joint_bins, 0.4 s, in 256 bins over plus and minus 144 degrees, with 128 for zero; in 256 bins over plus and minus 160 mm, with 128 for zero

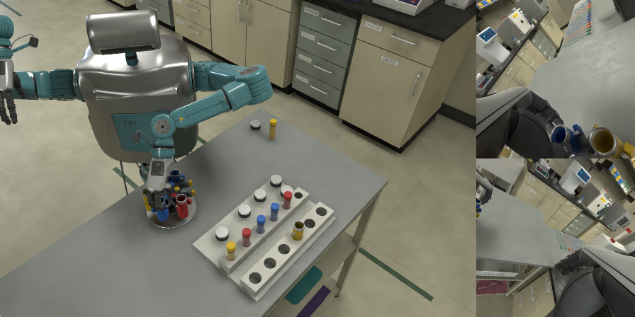R joints 144 77 -60 131 115 -115 60, 300 -314 322, 0 0 -100, 100 -1 0, 96, tips 15 -12 123, 21 106 124, 4 106 125. L joints 131 29 -110 115 72 -65 82, 526 65 122, 0 -1 -100, -98 19 0, 24, tips 15 -27 124, 21 -66 125, 4 -65 125. Torso joints 209. Base. Camera 1280 200 1016, -71 9 -70, 12 99 1

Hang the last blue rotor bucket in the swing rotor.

128 128 128 128 128 128 128 255 128 128 128 128 128 128 128 128 128 127 128 128 128 127 128 129 61 127 140 131 128 120 130 128 124 129 128 128 128 128
